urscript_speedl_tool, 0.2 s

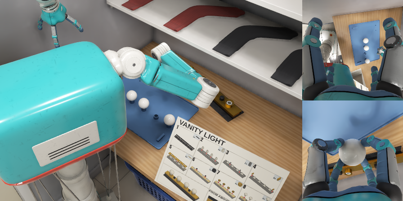R 106 1050 1069, 22 97 5, 54 -17 83, 45, tips 0 -29 123, 29 0 123, 0 30 123, -29 0 123. L -312 647 942, 0 93 37, 4 -37 93, 126, tips 0 73 123, 73 0 123, 0 -73 123, -73 0 123. Base. Camera 1157, 1 73 68, 100 -2 0

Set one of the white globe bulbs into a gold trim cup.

speedl(in_tool([-0.058, 0.129, 0.024, 0.06, -0.07, 0.64]), a=5) # right
rq_move(193) # right
set_thumb([0.000, 0.000, 0.000]) # right
set_index([0.000, 0.000, 0.000]) # right
set_middle([0.000, 0.000, 0.000]) # right
set_ring([0.000, 0.000, 0.000]) # right
speedl(in_tool([0.000, 0.000, 0.000, 0.00, 0.00, 0.00]), a=5) # left
rq_move(0) # left
set_thumb([0.000, 0.000, 0.000]) # left
set_index([0.000, 0.000, 0.000]) # left
set_middle([0.000, 0.000, 0.000]) # left
set_ring([0.000, 0.000, 0.000]) # left
set_base([0.000, 0.000, 0.00])
